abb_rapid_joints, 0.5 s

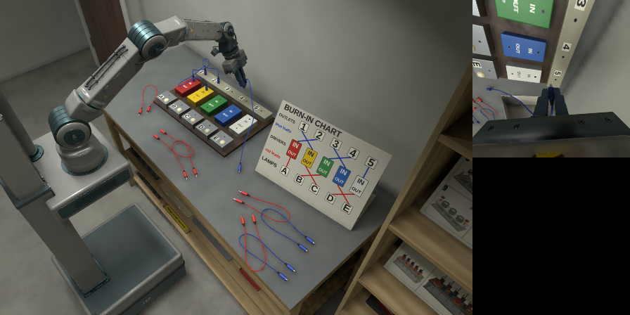R joints 12 51 18 67 -41 62 89, 733 -116 181, 13 -37 -92, 95 32 1, 11. Torso joints 539. Base. Camera -138 -1042 1164, 44 49 -75, 74 -67 -1
MoveAbsJ [12.4,50.8,17.8,66.5,-40.7,61.5,88.6], vmax, fine, tool0;
g_MoveTo 10.6;
Set_torso [539.5];
Set_base [0.0,0.0,0.0];

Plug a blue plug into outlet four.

MoveAbsJ [-0.9,69.9,6.8,44.2,-44.9,72.7,107.2], vmax, fine, tool0;
g_MoveTo 0.0;
Set_base [0.1,0.0,0.0];
